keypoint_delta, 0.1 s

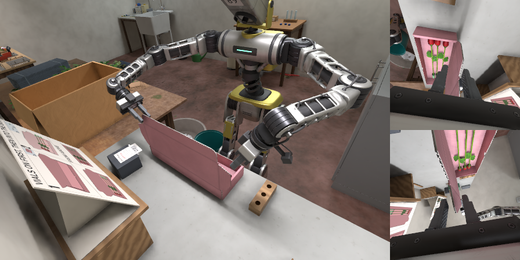R -273 490 731, 65 50 -57, 65 1 76, 30. L 83 504 451, -44 87 21, -65 -15 -74, 30. Base. Camera 1535, -7 62 78, 99 11 0

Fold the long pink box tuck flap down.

R503502499518500521479499476 L500500500
